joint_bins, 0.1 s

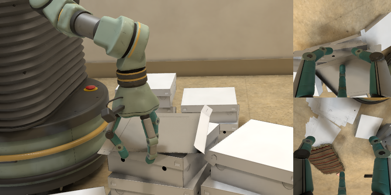R joints 72 0 -90 67 -137 99 127, 519 55 458, 0 0 -100, 0 100 0, 142, tips 0 -82 147, 71 41 147, -71 41 147. L joints 44 3 66 57 -11 -96 73, 477 480 298, -1 4 -100, 11 -99 -4, 57, tips 0 36 147, 31 -18 147, -33 -18 147. Torso joints 29. Camera 1313 662 710, -93 -18 -33, -17 98 -7

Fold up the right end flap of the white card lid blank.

128 128 128 128 128 128 128 255 128 128 128 128 128 128 128 128 128 126 127 130 134 137 124 114 101 128 128 128 128 128 128 128 128 128 128
